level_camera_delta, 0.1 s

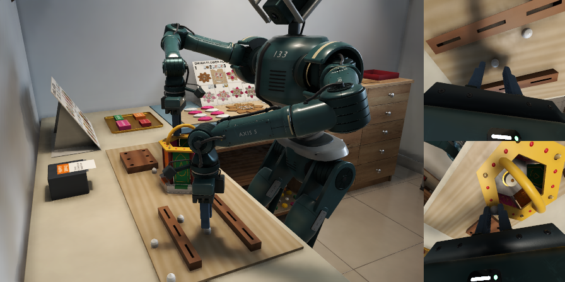R -119 346 1058, 0 100 0, -10 0 -99, 16. L -19 461 717, 1 100 0, 10 0 99, 38. Base. Camera 1294, 0 34 94, 100 1 0

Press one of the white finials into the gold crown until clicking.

R500500500500500500484 L500500500
